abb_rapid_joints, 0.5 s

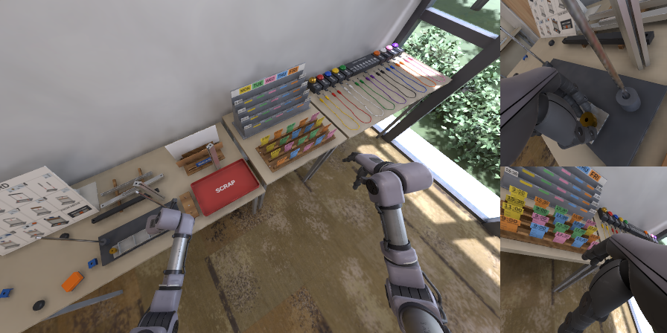R joints 8 35 117 30 -84 15, 500 -400 286, 0 0 -100, 100 0 0, 96, tips 15 -12 123, 26 105 124, 5 106 125, -16 106 122, -40 102 103. L joints -8 5 91 -32 -85 95, 346 410 47, 1 -1 -100, 2 -100 1, 23, tips 15 -27 125, 22 -66 126, 5 -65 126, -11 -40 66, -27 -37 59. Torso joints 532. Base. Head 0 63. Camera 223 0 885, 45 0 -89, 0 -100 0
T_ROB_R: MoveAbsJ [8.0,34.7,117.1,30.0,-84.0,15.1], vmax, fine, tool0;
T_ROB_R: g_MoveTo 96.0;
T_ROB_R: Set_thumb [15.0,-12.1,123.1];
T_ROB_R: Set_index [25.9,105.4,124.4];
T_ROB_R: Set_middle [5.0,106.3,125.3];
T_ROB_R: Set_ring [-16.1,106.2,121.7];
T_ROB_R: Set_little [-39.7,102.0,103.2];
T_ROB_L: MoveAbsJ [-7.9,5.3,91.4,-31.5,-84.9,95.0], vmax, fine, tool0;
T_ROB_L: g_MoveTo 23.4;
T_ROB_L: Set_thumb [15.0,-27.5,124.9];
T_ROB_L: Set_index [22.2,-66.4,125.6];
T_ROB_L: Set_middle [5.0,-65.4,125.5];
T_ROB_L: Set_ring [-11.3,-39.8,66.0];
T_ROB_L: Set_little [-27.0,-37.3,59.5];
Set_torso [531.7];
Set_base [0.0,0.0,0.0];
Set_head [0.0,63.0];

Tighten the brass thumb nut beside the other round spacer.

T_ROB_R: MoveAbsJ [7.9,34.7,117.2,30.1,-84.0,15.2], vmax, fine, tool0;
T_ROB_R: Set_thumb [15.0,-12.0,123.1];
T_ROB_L: MoveAbsJ [-2.1,4.7,86.0,-30.1,-96.1,109.0], vmax, fine, tool0;
T_ROB_L: g_MoveTo 2.9;
T_ROB_L: Set_thumb [16.8,-48.4,118.1];
T_ROB_L: Set_index [21.1,-56.7,122.9];
T_ROB_L: Set_middle [5.0,-56.1,122.0];
T_ROB_L: Set_ring [-11.3,-39.8,61.9];
T_ROB_L: Set_little [-27.0,-37.4,56.6];
Set_base [0.0,0.1,0.0];
